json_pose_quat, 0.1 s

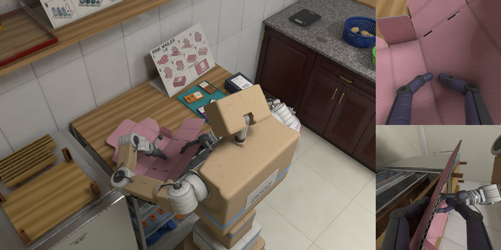R 325 -13 85, 34 84 -42, 16 39 91, 30, tips 0 -24 145, 0 23 147. L 434 41 28, 1 -57 -82, -100 -2 0, 9, tips 0 7 141, 0 -18 146. Base. Camera -455 704 1484, 48 -46 -75, -69 -73 0
{"right": {"position": [0.325, -0.013, 0.085], "rotation": [0.101, 0.161, 0.829, 0.527], "gripper": 0.030, "thumb": [0.000, -0.024, 0.145], "index": [0.000, 0.023, 0.147]}, "left": {"position": [0.434, 0.041, 0.028], "rotation": [0.208, 0.682, -0.668, 0.214], "gripper": 0.009, "thumb": [0.000, 0.007, 0.141], "index": [0.000, -0.018, 0.146]}, "base": [0.000, 0.000, 0.000]}

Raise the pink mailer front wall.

{"right": {"position": [0.354, -0.009, 0.081], "rotation": [0.084, 0.154, 0.856, 0.487], "gripper": 0.025, "thumb": [0.000, -0.019, 0.144], "index": [0.000, 0.023, 0.146]}, "left": {"position": [0.431, 0.043, 0.012], "rotation": [0.203, 0.683, -0.670, 0.209], "gripper": 0.028, "thumb": [0.000, 0.027, 0.149]}}
